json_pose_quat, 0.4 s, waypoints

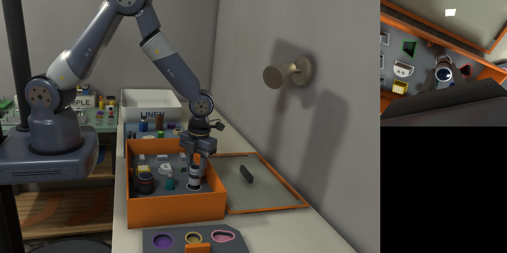R 486 -129 90, -1 0 -100, 65 -76 -1, 37. Base. Camera 269 -869 533, 23 90 -36, 97 -22 7
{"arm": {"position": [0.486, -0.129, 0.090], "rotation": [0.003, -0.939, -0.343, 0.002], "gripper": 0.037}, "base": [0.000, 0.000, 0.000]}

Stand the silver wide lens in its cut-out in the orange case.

{"arm": {"position": [0.487, -0.131, 0.086], "rotation": [0.002, -0.939, -0.343, 0.002], "gripper": 0.026}}
